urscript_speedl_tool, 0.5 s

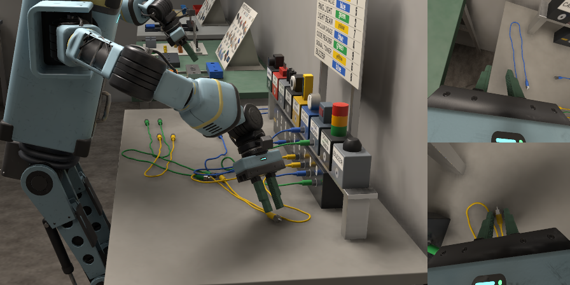R 137 611 1289, 32 82 -47, -82 -1 -57, 23. L -71 453 2202, 56 83 6, 10 0 -99, 33. Base. Camera 649, 0 33 94, 100 0 0

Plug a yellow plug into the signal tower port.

speedl(in_tool([-0.003, 0.000, 0.008, 0.00, 0.00, 0.00]), a=5) # right
rq_move(202) # right
speedl(in_tool([0.000, 0.000, 0.000, 0.00, 0.00, 0.00]), a=5) # left
rq_move(179) # left
set_base([0.000, 0.000, 0.000])
